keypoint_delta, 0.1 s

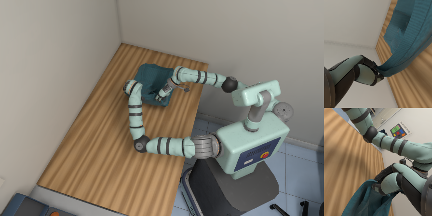R 46 1044 751, -18 98 8, -79 -10 -60, 1, tips 13 34 103, 17 48 105, 4 48 104. L -164 1044 814, -50 87 7, -8 4 -100, 0, tips 13 -38 103, 19 -48 105, 4 -42 103. Base. Camera 2061, 4 83 55, 100 -5 0

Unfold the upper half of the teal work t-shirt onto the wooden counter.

R501500503496500496503501501t500505498i500495498m500499500 L501501502499499500499499500t502485493i498513495m499501499 B500500500
